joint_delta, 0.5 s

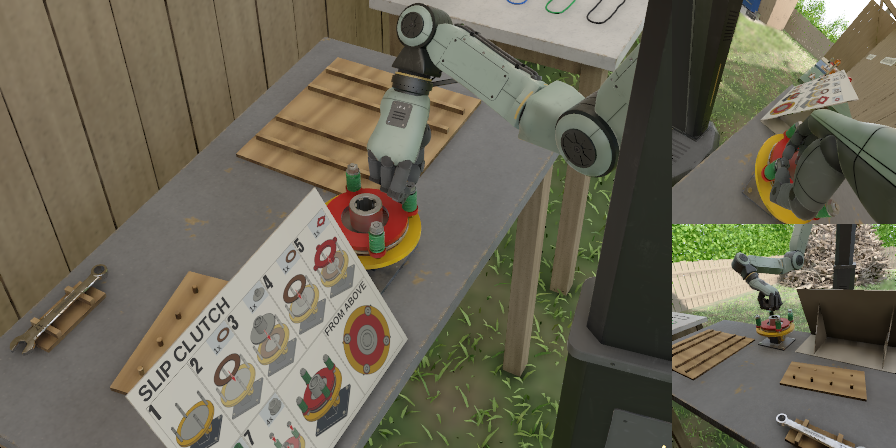R joints -62 20 79 36 -111 -104, 201 449 142, 0 0 -100, -100 8 0, 6, tips 22 37 129, 24 72 131, 8 52 86, -13 49 76. Torso joints 833. Base. Camera -866 82 1149, 66 31 -69, 37 -93 -6

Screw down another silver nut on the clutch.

R526366685484710877494t501510497i502490496m500500495r500501495 B500500500
